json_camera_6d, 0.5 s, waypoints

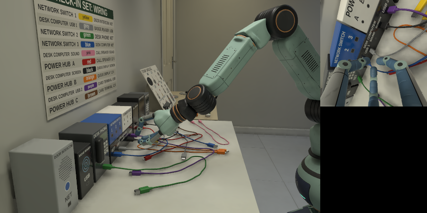R -65 108 902, -76 51 39, 55 83 -2, 18, tips 0 -18 145, 14 8 145, -14 8 145. Base. Camera 381, -1 -98 -22
{"arm": {"position": [-0.065, 0.108, 0.902], "rotation": [0.331, -0.203, 0.922, 0.553, 0.833, -0.015], "gripper": 0.018, "thumb": [0.000, -0.018, 0.145], "index": [0.014, 0.008, 0.145], "middle": [-0.014, 0.008, 0.145]}, "base": [0.000, 0.000, 0.000]}

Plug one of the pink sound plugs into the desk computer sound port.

{"arm": {"position": [0.056, 0.056, 1.061], "rotation": [0.723, -0.159, 0.672, 0.414, 0.879, -0.237], "gripper": 0.024, "thumb": [0.000, -0.021, 0.147], "index": [0.017, 0.010, 0.146], "middle": [-0.018, 0.010, 0.147]}, "base": [0.000, 0.000, 0.000]}
